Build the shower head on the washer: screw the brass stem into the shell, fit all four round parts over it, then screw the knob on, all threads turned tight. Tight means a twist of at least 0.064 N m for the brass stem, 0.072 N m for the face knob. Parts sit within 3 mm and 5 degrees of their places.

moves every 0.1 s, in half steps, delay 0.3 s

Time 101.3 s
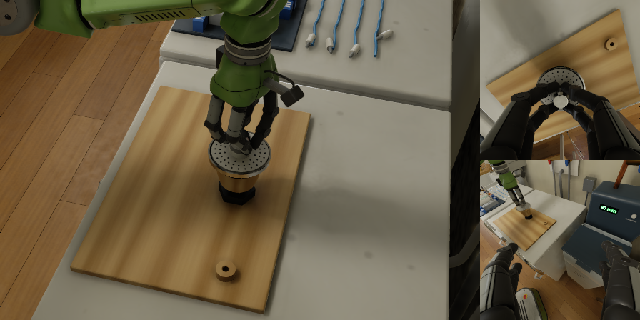C545 R447636326567561541545510411126t518426647i518574647m482574647r482426647e355645336 L512671431501600499425500434001t518509647i518492646m482492647r482512647e436617440

L497498500502620499500
L497498500500622500500
L497498500500620500500
L497498500500620500500
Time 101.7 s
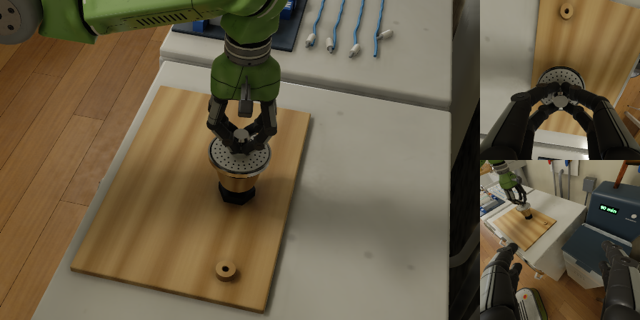C545 R447636326567561541545510411126t518426647i518574647m482574647r482426647e355645336 L512671431500600500403500526001t518509647i518492646m482492647r482512647e436621439

L497498500500622500500
L497498500500622500500
L497498500499622498500
L497498500499622498500
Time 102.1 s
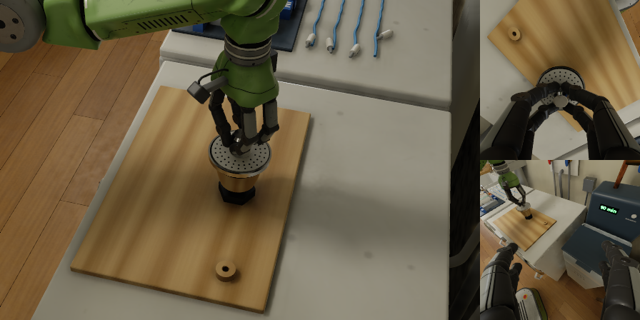C545 R447636326567561541545510411126t518426647i518574647m482574647r482426647e355645336 L512671431500600500457500590001t518509647i518492646m482492647r482512647e437624439

L497498500500620500500
L496498501502620499500
L496496498502622499500
L497496500502622499500
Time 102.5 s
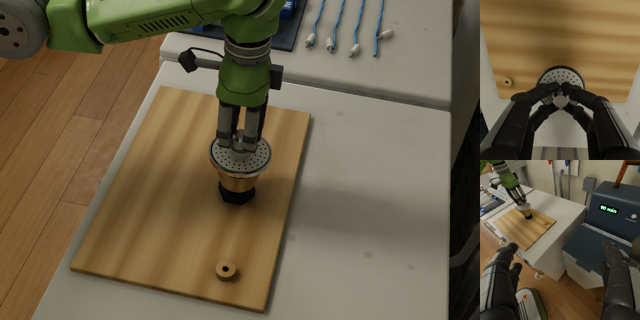C545 R447636326567561541545510411126t518426647i518574647m482574647r482426647e355645336 L512671431500600499532501595001t518509647i518492646m482492647r482512647e437626439

L497496500500620500500
L496498501499620498500
L496496501499620498500
L496496501500620500500
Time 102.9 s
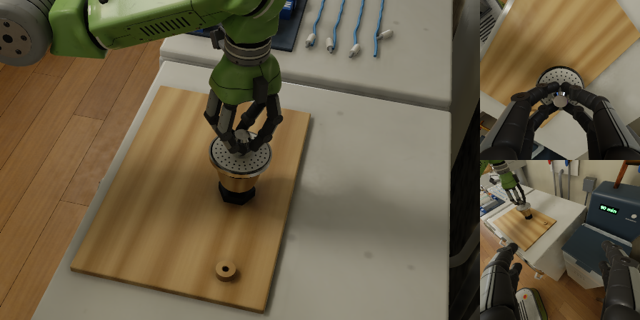C545 R447636326567561541545510411126t518426647i518574647m482574647r482426647e355645336 L512671431500600500593500536001t518509647i518491647m482492647r482512647e438629439

L497496500502622499500
L497496500500622497500
L497498500500596500500t500501500i500499500m500499500
L497498500500552500500t500504500i500496500m500496500r500502500
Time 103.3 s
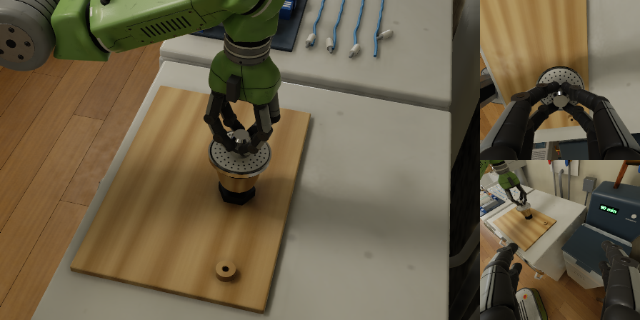C545 R447636326567561541545510411126t518426647i518574647m482574647r482426647e355645336 L512671431500600500582500443001t518509647i518491647m482492647r482512647e439631439

Lt500508500i500492500m500492500r500505500
Lt500508500i500492500m500492500r500506500
L496496501500500500500m500492500
hold
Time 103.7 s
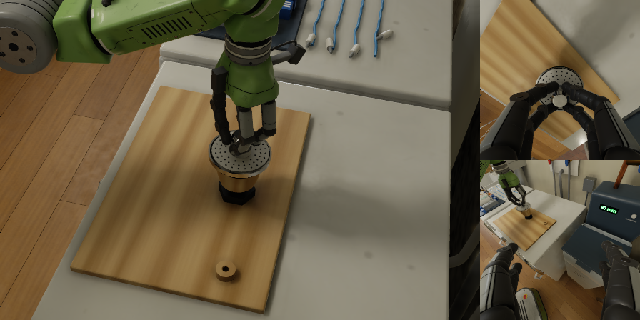C545 R447636326567561541545510411126t518426647i518574647m482574647r482426647e354645336 L512671431500600500549500413008t518513647i518488647m482488647r482514647e439632439

Lm500498500
L496498498500474500500
L496498498500430500500m500501500
L496498501500398500500
